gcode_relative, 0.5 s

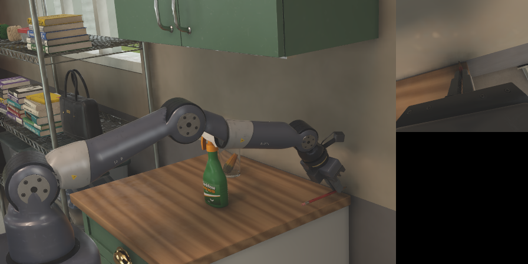R 857 -143 33, 58 1 -81, 1 -100 0, 6. Camera -237 -1163 649, 51 81 -28, 83 -55 -8

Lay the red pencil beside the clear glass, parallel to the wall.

G91 G1 X-18.7 Y64.8 Z70.1 A-8.4 B3.9 C7.3 S4.1
